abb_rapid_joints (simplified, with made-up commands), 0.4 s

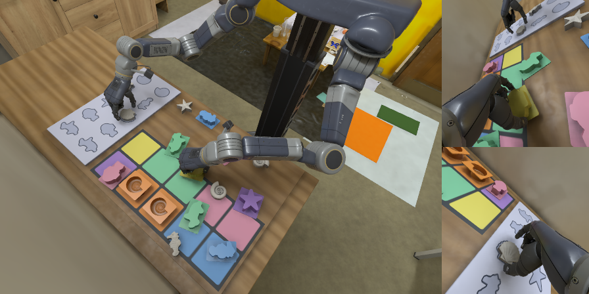R joints 64 46 -52 86 45 -76 -11, 542 -389 56, 0 0 -100, 99 10 0, 44, tips 15 6 124, 15 87 126, 6 44 74, -10 40 66, -21 39 60. L joints 16 57 -63 72 65 -67 -25, 546 -30 47, 0 -1 -100, -39 92 0, 44, tips 15 -6 124, 15 -85 125, 6 -43 67, -9 -40 60, -21 -40 54. Torso joints 592. Base. Camera 812 249 783, -45 -30 -84, -63 78 6
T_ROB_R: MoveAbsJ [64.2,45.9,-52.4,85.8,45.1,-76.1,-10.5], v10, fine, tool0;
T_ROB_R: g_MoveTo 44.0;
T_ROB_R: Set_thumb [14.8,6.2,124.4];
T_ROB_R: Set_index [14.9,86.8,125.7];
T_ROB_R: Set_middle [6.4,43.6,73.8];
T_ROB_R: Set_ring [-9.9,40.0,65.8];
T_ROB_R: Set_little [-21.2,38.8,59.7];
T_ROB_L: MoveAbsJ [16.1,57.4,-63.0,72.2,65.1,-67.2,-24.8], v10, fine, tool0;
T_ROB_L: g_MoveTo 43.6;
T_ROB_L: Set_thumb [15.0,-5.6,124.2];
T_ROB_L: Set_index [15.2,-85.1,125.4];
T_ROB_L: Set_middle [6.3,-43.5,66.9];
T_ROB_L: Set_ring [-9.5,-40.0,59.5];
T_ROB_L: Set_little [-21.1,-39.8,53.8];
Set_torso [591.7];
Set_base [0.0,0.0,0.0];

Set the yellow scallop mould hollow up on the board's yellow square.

T_ROB_R: MoveAbsJ [60.0,50.8,-48.2,86.8,50.6,-83.6,-1.0], v150, fine, tool0;
T_ROB_R: g_MoveTo 56.7;
T_ROB_R: Set_thumb [14.8,-3.8,124.4];
T_ROB_R: Set_index [14.9,97.8,125.7];
T_ROB_R: Set_middle [6.4,43.6,73.3];
T_ROB_R: Set_ring [-10.1,40.1,65.3];
T_ROB_R: Set_little [-20.8,38.8,59.7];
T_ROB_L: MoveAbsJ [21.0,57.9,-58.8,75.9,72.9,-68.2,-27.0], v150, fine, tool0;
T_ROB_L: g_MoveTo 28.9;
T_ROB_L: Set_thumb [15.6,-21.5,123.4];
T_ROB_L: Set_index [16.2,-69.9,124.2];
T_ROB_L: Set_middle [6.3,-44.5,63.2];
T_ROB_L: Set_ring [-10.4,-41.7,55.9];
T_ROB_L: Set_little [-21.2,-41.0,51.3];
